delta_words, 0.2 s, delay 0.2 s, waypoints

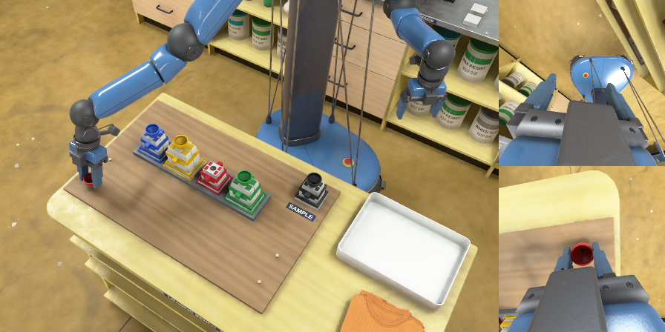R -459 1145 818, -14 96 -23, -86 0 51, 40. L 498 1081 1014, 0 100 0, -100 0 -8, 94. Base. Camera 1188, 0 80 60, 100 0 0

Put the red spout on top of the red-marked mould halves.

R right 24 up 36 near 2 tipaway 0 close 6 L up 1 tipaway 0 B500500500
